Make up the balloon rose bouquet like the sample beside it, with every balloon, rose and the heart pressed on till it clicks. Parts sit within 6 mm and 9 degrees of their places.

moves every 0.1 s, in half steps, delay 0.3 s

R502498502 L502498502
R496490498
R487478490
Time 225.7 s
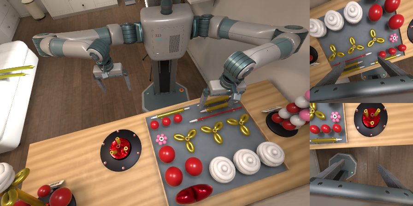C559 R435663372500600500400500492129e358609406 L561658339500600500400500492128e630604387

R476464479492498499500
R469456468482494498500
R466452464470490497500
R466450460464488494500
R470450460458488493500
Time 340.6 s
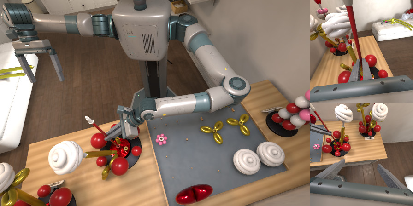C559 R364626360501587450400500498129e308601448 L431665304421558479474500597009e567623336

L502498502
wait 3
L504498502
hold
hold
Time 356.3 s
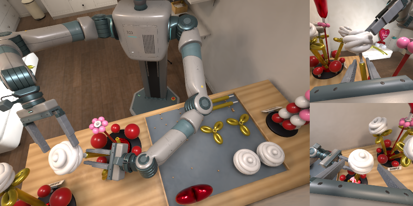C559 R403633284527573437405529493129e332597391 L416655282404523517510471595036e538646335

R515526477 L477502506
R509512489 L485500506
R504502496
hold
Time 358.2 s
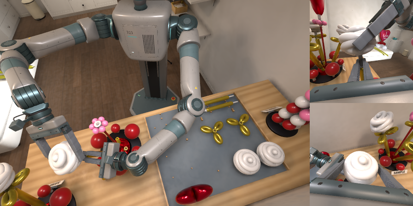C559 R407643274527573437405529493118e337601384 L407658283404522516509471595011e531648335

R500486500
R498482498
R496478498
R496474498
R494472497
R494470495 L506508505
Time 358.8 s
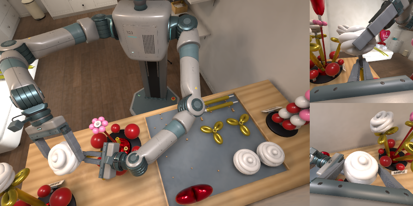C559 R407643274527574438405529493118e337601383 L407657283404522516509471595011e531648335

R496478498
R500488498
hold
hold
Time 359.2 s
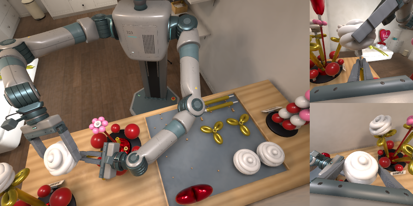C559 R406639273527573437405529493118e337600383 L407658283404522516509471595012e531648335

hold
hold
L502498502500502498522
hold
hold
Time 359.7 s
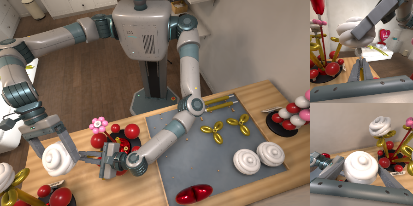C559 R406638273527573437405529493118e338599383 L407658283404522516509471595012e531648335

hold
R502496504 L506494503
R493484507 L520490500
R479472512 L539488494500498500500
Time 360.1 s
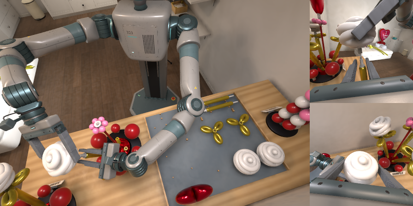C559 R406638273527573437405529493118e338599383 L407658283404523517510470595034e530648335

R456470531500504500500 L553490490503492494500e549486497
R436482553500510500500 L560494487508486487500e561474495
R419498575500514500500e442502572 L552502486513480477500
R412510587500516500500e436506585 L540512486515476472500
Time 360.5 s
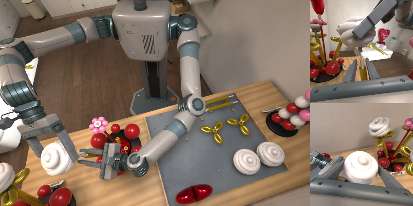C559 R403635273527573437405529493118e336598386 L411657282404523516509470595034e534647335

R409520590500516500500 L530520483516474468500
R411524593502516500500 L528526483518472466500
R415526591502516500500 L530526481518472466500
R420524588502516500500 L530526483518472466500
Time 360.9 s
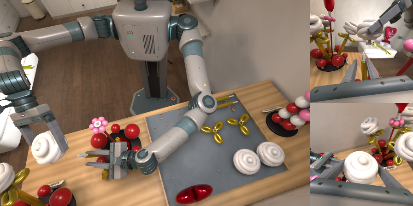C559 R390635285522573435404529500118e325599400 L419658280406534507494463593034e545639333

R433518573500514500500 L530526483518472466500
R452512555500510500500 L528528485518472466500
R474506531 L526528487518472466500
Re497504508 L523530489518472466500e466428494
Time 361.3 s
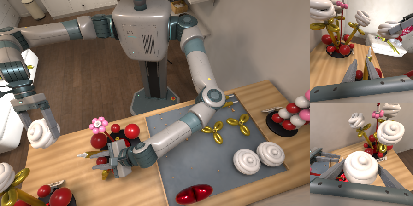C559 R377639298516573433405529508118e317602413 L422662277413550498474458587034e547630332

L521530488516472466500
L517530490516472466500
L515530494516472466500
L513530495518472466500
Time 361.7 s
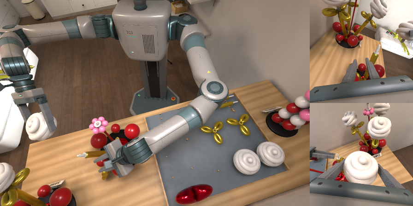C559 R370641305514573433405529513118e314605421 L427667274426567491452456576034e545619331

L510532497518472466500
L506532497518472466500
L504532498518472466500
R502498502 L502532498516474468500
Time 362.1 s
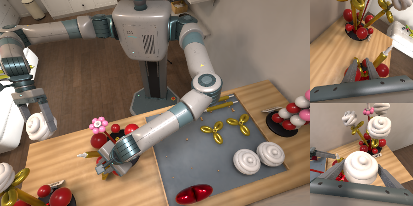C559 R370641305513573433405529513118e314604421 L429673272442581488432461562034e537609331

L496538500511482477500
L492542499
L494534499
L498518500
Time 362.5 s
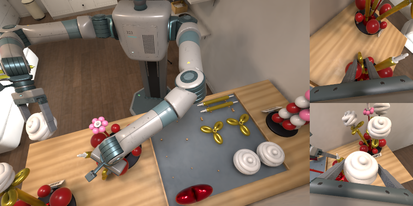C559 R370641305513573433405529513118e314604421 L429679271461592489416470546034e522605332

hold
hold
hold
hold
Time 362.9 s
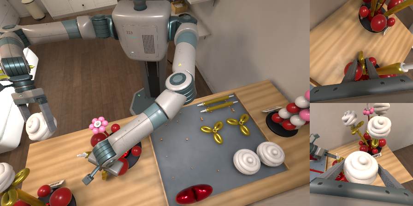C559 R370641305514573433405529513118e314604421 L428685271467594490413474542034e515609332

hold
hold
L502496504
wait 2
L502498502
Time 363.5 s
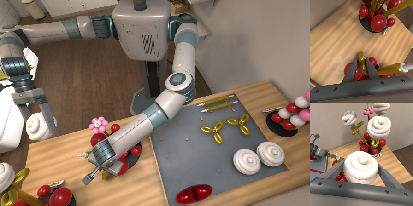C559 R370641305514573433405529513118e314605421 L428685271467594490413474542034e515609332

hold
hold
L498510502e480506502
L494524499e473516503
L488538497e465530504
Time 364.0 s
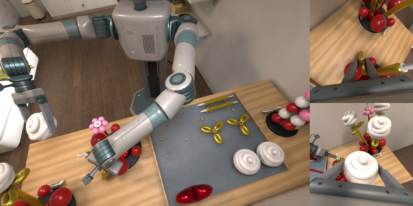C559 R370641305514573433405529513118e314605421 L428685271467594490413474542034e515608332

L486546496e465544504
L488546497
L488540499
L492526499
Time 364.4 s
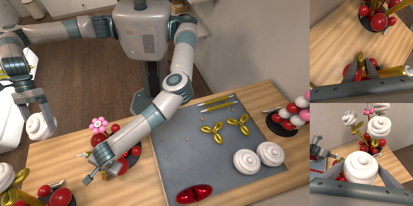C559 R370641305514573433405529513118e314604421 L426689270467594490413474542034e513610333

L496514500
L500504502
hold
hold
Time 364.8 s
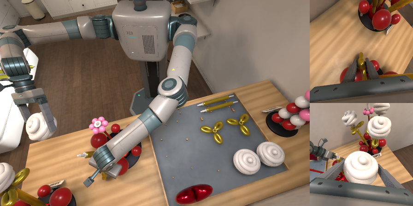C559 R370641305514573433405529513118e314605421 L424696270467594490413474542034e509616333

L504498502500500498482
hold
hold
hold
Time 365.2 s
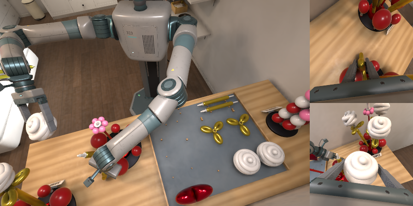C559 R370641305514573433405529513118e314605421 L424697270467594490413474542023e508616333

L502490504500502500500
L499476506500506500500
L495458508500510500500
L493446509498514500500
L495432511498518500500
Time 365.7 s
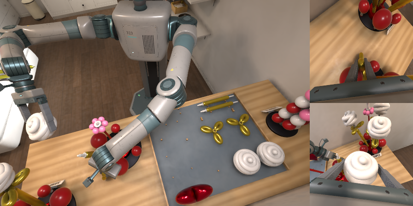C559 R370641305514573433405529513118e314605421 L424697270468594490413474542022e508616334

L496424514496524502500
L498412514496530502500e493460505
L500400514494536501500
L506388515492540501500
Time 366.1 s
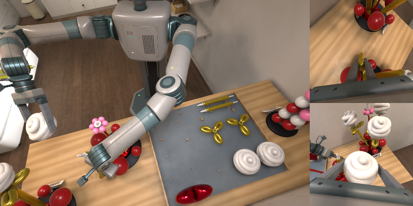C559 R370641305514573433405529513118e314605421 L422687271467594492417475550022e507611334

L512382517490544503500
L536386518486542500500
L566398523484538498500e575436498
L600426525481528494500e613434499
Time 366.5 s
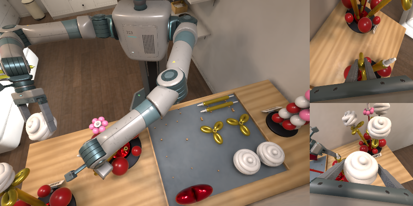C559 R370641305514573433405529513118e314604421 L422673272465594495427476565022e508605334

L626456528481516492500e637442501
L638482529479506488500e642450510
L644498528479500488500e639454518
L642506528477498485500e630460525
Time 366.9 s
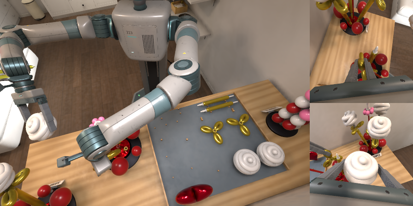C559 R370641305514573433405529512118e314604421 L433655276466594493445486582022e527591334

L642510528475498485500e623464530
L642516526474498483500e615472533
L644520526472498483500e608474538
L642528524470496481500e600480539
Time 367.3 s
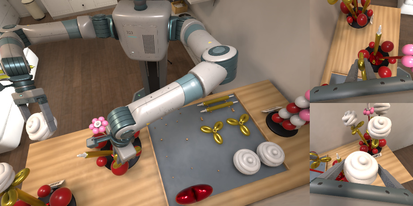C559 R370641305514573433405529512118e314605421 L454654280471594482445499583022e546584337

L640532524468496480500e594486541
L638536522466496478500e588496538
L639538520466498478500e586506538
L637542519466498478500e581522533
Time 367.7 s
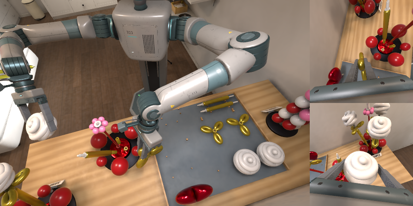C559 R370641305514573433405529512118e314605421 L477658284481592466444518581022e566579344

L637544519464496478500e585548530
L634546521462496478500e593568531
L634546521462496480500e595594533
L631548519462498480500e591606536
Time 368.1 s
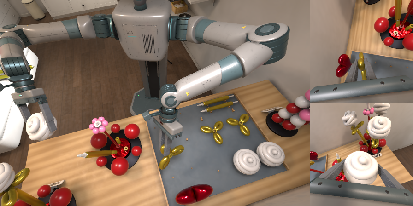C559 R370641305514573433405529512118e314605421 L501664287492585448447541574022e582579351

L629552516462496480500e590616542
L621562512462496478500e576618541
L612574508464496480500e562626541
L599588501466498480500e549620534
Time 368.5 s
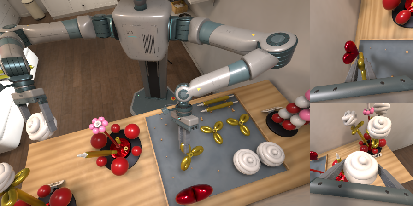C559 R370641305514573433405529512118e314605421 L523673290503572431452562562022e598593357

L585600495468498482500
L563596493474498485500
L537584496483500490500e496582504
L514556498491500495500e494562501
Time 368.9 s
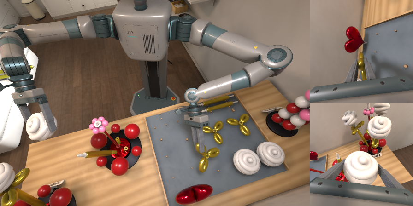C559 R370641305514573433405529513118e314604421 L545687292513553416460580545022e611618365

L504530500
hold
hold
hold
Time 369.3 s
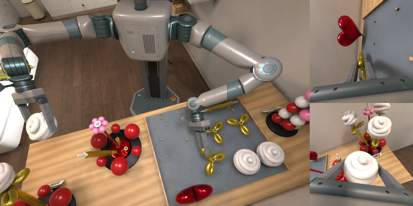C559 R370641305513573433405529513118e314605421 L551700291517544412465586536022e611628366

hold
hold
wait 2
L500498500
hold
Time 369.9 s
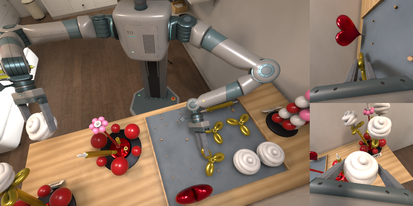C559 R370641305513573433405529513118e314605421 L551701291517543411465587536022e612629366

hold
L500498502
hold
L500500502
L498506504498500498500
L494514503494500495500
L494520503493500491500
L494524501491500491500
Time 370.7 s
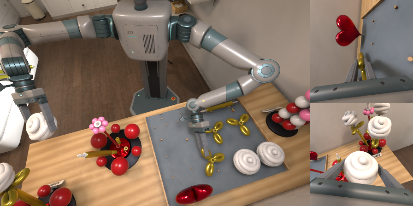C559 R370641305513573433405529513118e314605421 L551702290517543411465587536022e611630366

L496524502493500491500
L496522502493502491500
L498514502
L500508502496500498537
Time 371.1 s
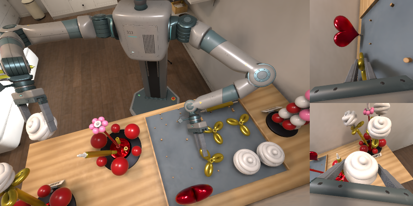C559 R370641305513573433405529513118e314605421 L550705290518539410469589532022e609633364

L500504502500500500500
hold
hold
L500498504
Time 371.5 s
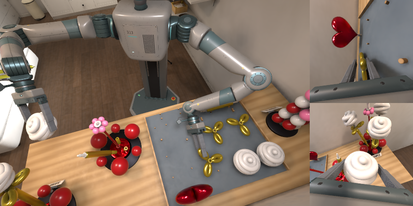C559 R370641305514573433405529513118e314605421 L549708291519536409472591530052e606636362

L498498518
L494498536
L490498551e508526515
L489496559e506528515
L490482557
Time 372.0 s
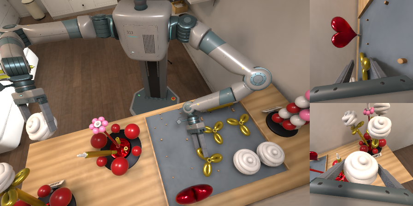C559 R370641305514573433405529513118e314605421 L549708292519536409472591530059e606637363

L492468551
L492452535
L496450522
L497462510
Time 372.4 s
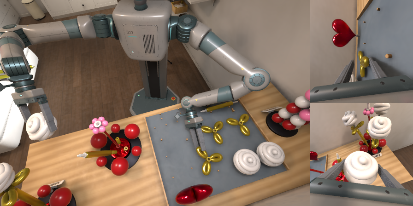C559 R370641305514573433405529513118e314605421 L547708300519537409472591531059e608640365

hold
L502492502
hold
hold
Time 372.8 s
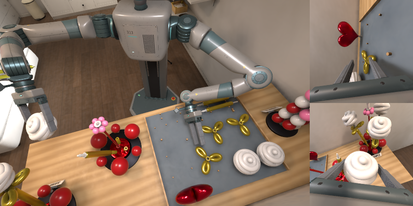C559 R370641305514573433405529513118e314605421 L546700305519537409472591531059e610638366

hold
L504488482
L506482466500500498507e503476494
L508480463507504489500
L505490474516510480500
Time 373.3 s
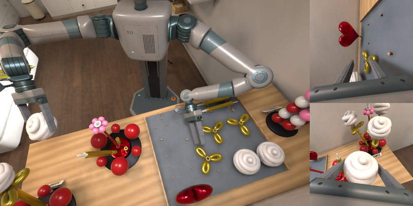C559 R370641305514573433405529513118e314605420 L546699305519536409472591530059e610638366

L504496486523516470500
L503502492526518467500
L503504494526520465500
L502506496528520465500
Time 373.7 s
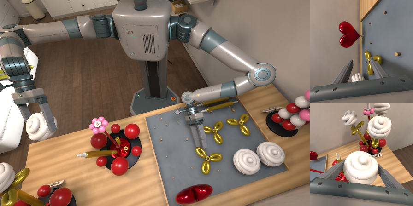C559 R370641305513573433405529513118e314604420 L547697299519539410477591534066e610633366

L502506496528518463500
L502508496528518463500
L502510496526518463500e488480485
L502508496528518465500e487484487
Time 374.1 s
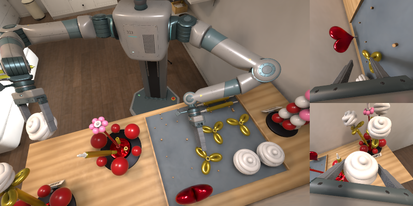C559 R370641305513573433405529513118e314605421 L548698298518548414500587549066e611627365

L504508498528518465500e488478485
L504508498528518465500
L504510500526520465500
L504510500526518465500e476486477
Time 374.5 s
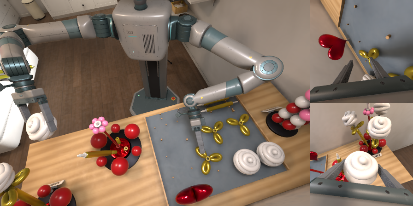C559 R370641305513573433405529513118e314604421 L548700297521559422527573563066e609622362

L504510502526518465500e478496479
L504508502528518463500
L506510503528518463500
L506508503528518463500
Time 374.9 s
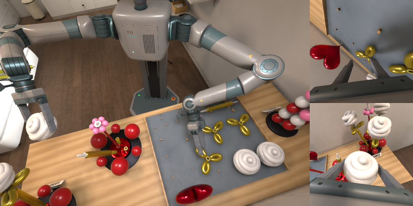C559 R370641305513573433405529513118e314604421 L549702297525565429545557568066e606619360

L506510505526518465500
L504508504526518465500e465494472
L505510507526518465500e470506477
L506510505526518467500
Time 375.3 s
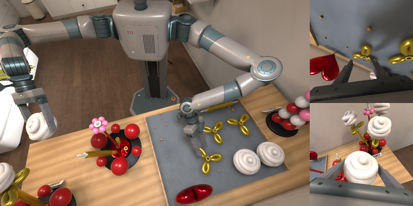C559 R370641305513573433405529513118e314605421 L550704297534570438565531570066e599616354

L504522504521514474500
L502526502
L502526504
hold
